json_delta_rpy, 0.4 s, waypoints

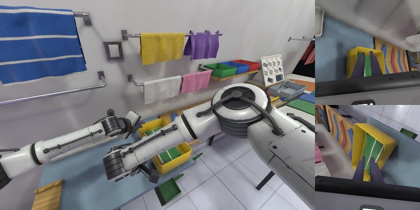R 507 0 124, 66 -39 -64, -39 55 -74, 16. L 681 92 120, 74 -31 -60, 38 -55 75, 16. Base. Head 0 32. Camera 160 0 575, 85 0 -53, 0 -100 0

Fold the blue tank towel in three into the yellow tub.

{"right": {"position": {"x": -26.5, "y": 15.0, "z": 52.5}, "rotation": {"roll": -7.1, "pitch": -4.4, "yaw": 10.2}}, "left": {"position": {"x": -62.0, "y": 63.7, "z": 58.0}, "rotation": {"roll": -6.8, "pitch": -4.2, "yaw": 10.6}}}
